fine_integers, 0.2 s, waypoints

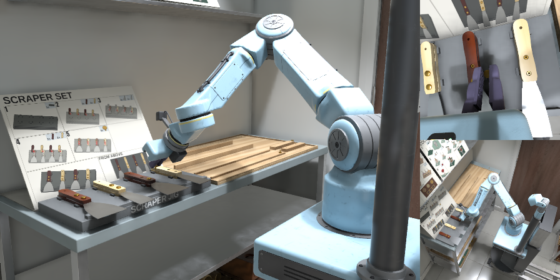R 562 114 81, 71 1 -71, 1 -100 -1, 10. Base. Camera -248 843 363, 64 -74 -20, -76 -65 0
56222,11437,8082,-28944,-55,-12005,1007,0,0,0

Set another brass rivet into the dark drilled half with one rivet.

56454,14405,7188,-28947,-56,-11920,24,3,3,-1
